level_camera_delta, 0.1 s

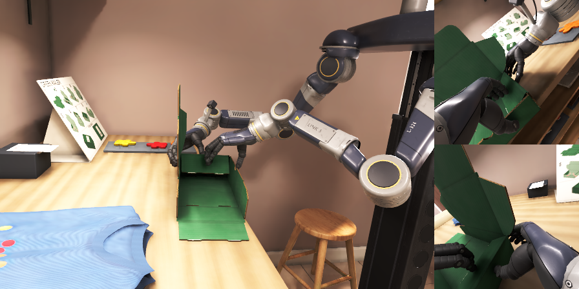R -68 274 931, 23 57 -79, -96 -2 -29, 65, tips 15 7 124, 21 87 126, 4 86 125, -12 87 122, -28 89 109. L 37 269 880, -25 96 9, 95 26 -16, 64, tips 16 -8 125, 21 -86 125, 4 -87 125, -12 -87 122, -28 -89 109. Base. Camera 331, 2 23 97, 100 -7 0

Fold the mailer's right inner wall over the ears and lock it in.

R500501500500500500497t502502501i500498500m500500500r500500500l500500500 L496516499509503487496t499497500i501503500m500500500r500500500l500500500 B500500500
